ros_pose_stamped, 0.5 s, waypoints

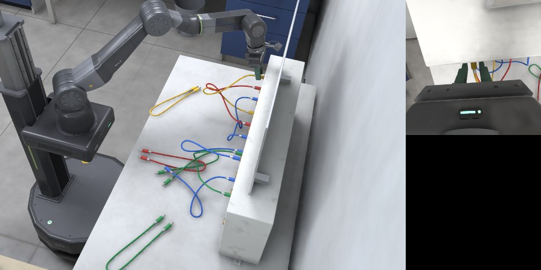R 734 331 1010, 24 -1 -97, -2 -100 0, 26. Base. Camera 805 -1040 2190, -13 64 -76, 96 27 6
pose: {position: {x: 0.7338, y: 0.3312, z: 1.0099}, orientation: {x: 0.992, y: -0.008, z: 0.123, w: 0.002}}
gripper: {position: 0.0262}
base: {forward: 0.0000, left: 0.0000, turn_left: 0.000}

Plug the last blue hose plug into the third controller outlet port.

pose: {position: {x: 0.7015, y: 0.3169, z: 1.0349}, orientation: {x: 0.991, y: 0.061, z: 0.120, w: -0.004}}
base: {forward: -0.0001, left: 0.0000, turn_left: 0.000}
